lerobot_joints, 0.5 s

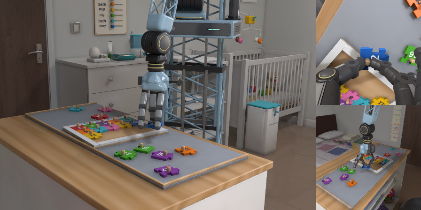R joints -10 54 -10 113 32 16 -33, 638 20 93, 0 0 -100, 100 10 0, 7, tips 0 -18 175, 30 99 175, 0 12 177, -30 100 175. Torso joints 765. Base. Camera 1973 451 480, -93 -29 -24, -30 95 1
{"j1.pos": -10.4, "j2.pos": 54.1, "j3.pos": -10.1, "j4.pos": 112.9, "j5.pos": 32.3, "j6.pos": 15.6, "j7.pos": -32.7, "grip.pos": 4, "thumb_x.pos": 0.0, "thumb_y.pos": -18.0, "thumb_z.pos": 175.3, "index_x.pos": 30.3, "index_y.pos": 99.3, "index_z.pos": 174.9, "middle_x.pos": 0.0, "middle_y.pos": 12.0, "middle_z.pos": 177.2, "ring_x.pos": -30.3, "ring_y.pos": 99.6, "ring_z.pos": 174.7, "t1.pos": 765.1, "forward.pos": 0.0, "left.pos": 0.0, "turn_left.pos": 0.0}

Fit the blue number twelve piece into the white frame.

{"j1.pos": 8.1, "j2.pos": 55.2, "j3.pos": -4.1, "j4.pos": 107.6, "j5.pos": 11.4, "j6.pos": 17.7, "j7.pos": -61.9, "grip.pos": 0, "thumb_x.pos": 0.0, "thumb_y.pos": -11.8, "thumb_z.pos": 173.1, "index_x.pos": 30.3, "index_y.pos": 98.8, "index_z.pos": 175.2, "middle_x.pos": 0.0, "middle_y.pos": 3.0, "middle_z.pos": 173.2, "ring_x.pos": -30.3, "ring_y.pos": 99.0, "ring_z.pos": 175.0, "t1.pos": 765.1, "forward.pos": 0.1, "left.pos": 0.0, "turn_left.pos": 0.0}
